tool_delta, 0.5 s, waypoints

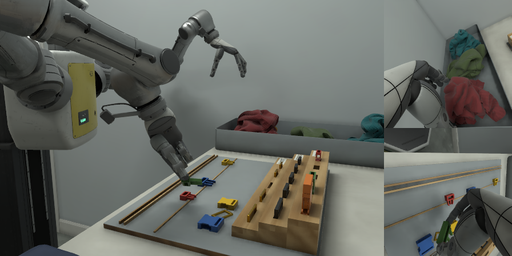R -18 234 644, 51 72 -47, 8 51 86, 25, tips 14 20 134, 16 76 135, 7 47 69, -11 45 62. L 143 36 1307, 0 100 0, -100 0 3, 104, tips 9 10 133, 25 -112 135, 6 -113 135, -11 -113 131. Base. Camera 329, 0 19 98, 100 0 0

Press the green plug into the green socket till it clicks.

R413481507534504410485t503542486i508459482m500500499r500502499 L500501499500500500500 B500500500
